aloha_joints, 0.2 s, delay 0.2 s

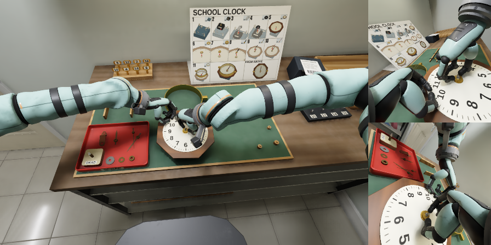R joints 86 53 -87 124 62 -65 84, 441 -45 68, 2 -1 -100, 78 62 1, 6, tips 11 26 90, 15 50 91, 5 38 53. L joints 76 49 -77 97 106 -39 29, 484 4 65, -34 -36 -87, -71 70 -1, 0, tips 14 -31 90, 16 -48 92, 5 -37 62. Torso joints 227. Base. Head -5 46. Camera 148 -8 520, 58 -6 -81, -8 -100 1
[1.326, 0.857, -1.338, 1.696, 1.858, -0.677, 0.503, 0.00, 0.014, -0.031, 0.090, 0.016, -0.048, 0.092, 0.005, -0.037, 0.062, 1.496, 0.931, -1.518, 2.160, 1.073, -1.136, 1.466, 0.07, 0.011, 0.026, 0.090, 0.015, 0.050, 0.091, 0.005, 0.038, 0.053, 0.227, 0.000, 0.000, 0.000, -0.086, 0.802]

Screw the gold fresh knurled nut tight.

[1.323, 0.858, -1.337, 1.698, 1.857, -0.674, 0.501, 0.00, 0.013, -0.029, 0.091, 0.015, -0.048, 0.092, 0.005, -0.037, 0.063, 1.490, 0.878, -1.512, 2.180, 1.072, -1.343, 1.752, 0.00, 0.019, 0.036, 0.085, 0.017, 0.041, 0.087, 0.005, 0.038, 0.053, 0.226, 0.000, 0.000, 0.000, -0.086, 0.801]
